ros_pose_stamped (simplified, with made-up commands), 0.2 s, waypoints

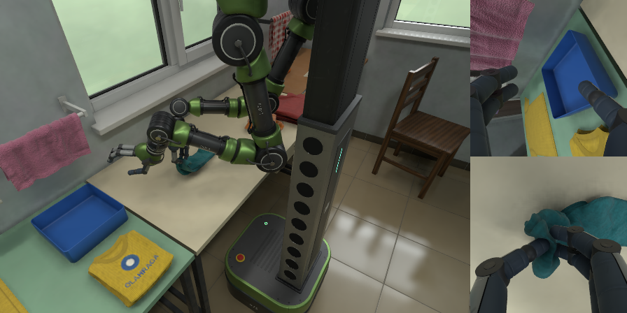R 407 186 228, 4 -11 -99, 25 -96 11, 0, tips 0 -7 141, 12 10 145, -12 10 145. L 415 435 376, 78 45 -44, -29 -37 -88, 70, tips 0 44 146, 12 -44 147, -12 -43 147. Base. Camera -327 809 979, 46 -63 -62, -82 -57 -3
right_pose: {position: {x: 0.4071, y: 0.1860, z: 0.2280}, orientation: {x: 0.990, y: 0.128, z: 0.012, w: 0.056}}
right_gripper: {position: 0.0000}
right_thumb: {thumb_x: 0.0000, thumb_y: -0.0068, thumb_z: 0.1410}
right_index: {index_x: 0.0115, index_y: 0.0099, index_z: 0.1452}
right_middle: {middle_x: -0.0115, middle_y: 0.0096, middle_z: 0.1447}
left_pose: {position: {x: 0.4149, y: 0.4354, z: 0.3761}, orientation: {x: -0.769, y: 0.360, z: -0.304, w: 0.433}}
left_gripper: {position: 0.0704}
left_thumb: {thumb_x: 0.0000, thumb_y: 0.0441, thumb_z: 0.1457}
left_index: {index_x: 0.0115, index_y: -0.0435, index_z: 0.1468}
left_middle: {middle_x: -0.0115, middle_y: -0.0433, middle_z: 0.1466}
base: {forward: 0.0000, left: 0.0000, turn_left: 0.000}

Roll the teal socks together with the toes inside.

right_pose: {position: {x: 0.4001, y: 0.2121, z: 0.2044}, orientation: {x: 0.985, y: 0.130, z: 0.014, w: 0.116}}
right_thumb: {thumb_x: 0.0000, thumb_y: 0.0095, thumb_z: 0.1322}
right_index: {index_x: 0.0115, index_y: -0.0065, index_z: 0.1375}
right_middle: {middle_x: -0.0115, middle_y: -0.0055, middle_z: 0.1379}
left_pose: {position: {x: 0.4149, y: 0.4353, z: 0.3761}, orientation: {x: -0.768, y: 0.360, z: -0.305, w: 0.433}}
left_gripper: {position: 0.0700}
left_thumb: {thumb_x: 0.0000, thumb_y: 0.0439, thumb_z: 0.1453}
left_index: {index_x: 0.0115, index_y: -0.0438, index_z: 0.1467}
left_middle: {middle_x: -0.0115, middle_y: -0.0437, middle_z: 0.1466}
base: {forward: 0.0000, left: -0.0002, turn_left: 0.000}
